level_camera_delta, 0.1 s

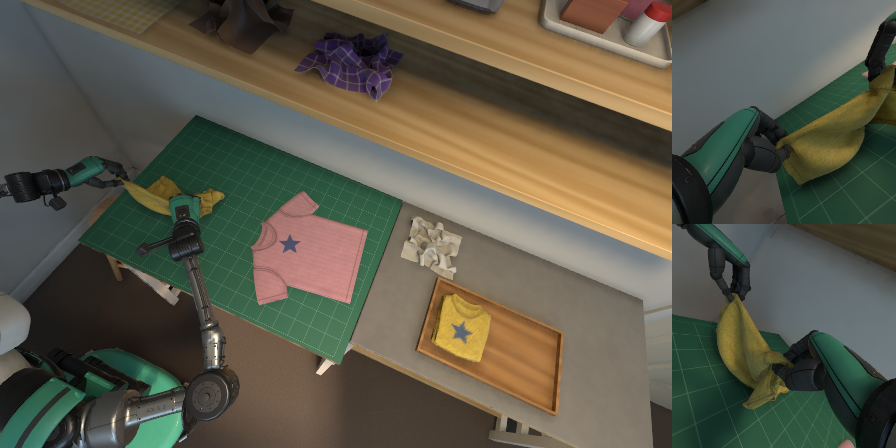R -346 879 503, -16 87 46, -28 -49 82, 0, tips 27 51 121, 18 63 127, 5 47 121, -12 51 122, -27 53 109. L -542 876 586, 40 88 25, -51 44 -74, 0, tips 15 -46 121, 20 -59 126, 3 -56 124, -13 -52 122, -28 -53 109. Base. Camera 1007, 10 87 48, 99 -12 0

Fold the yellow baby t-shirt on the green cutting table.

R481525481493498498500t494527482i502472489m500499500r500501500l500501500 L481526481494500506500t502484492i500517493m501505497 B500500500
